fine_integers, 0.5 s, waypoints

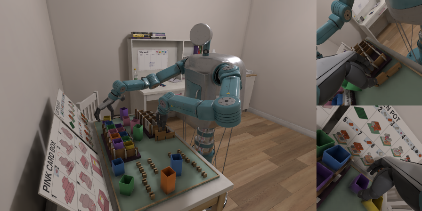R 694 -77 89, 0 0 -100, 99 11 0, 63, tips 15 8 124, 24 85 125, 7 85 125. L 385 131 101, 0 0 -100, -8 100 0, 25, tips 15 -27 124, 24 -67 126, 6 -67 126. Base. Camera 651 943 564, -27 -89 -37, -96 28 2
69424,-7663,8917,20902,23414,-33,6253,1504,788,12421,2401,8548,12514,656,8535,12529,38536,13141,10063,1277,-31351,-7,2479,1507,-2701,12447,2386,-6696,12571,648,-6664,12559,0,0,0

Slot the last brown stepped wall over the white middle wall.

69427,-7657,8927,20901,23414,-34,6247,1509,798,12423,2409,8548,12496,653,8554,12532,38517,13046,7111,1285,-31351,-23,1209,1507,-3301,12447,2388,-5982,12576,648,-6064,12559,-4,-10,1
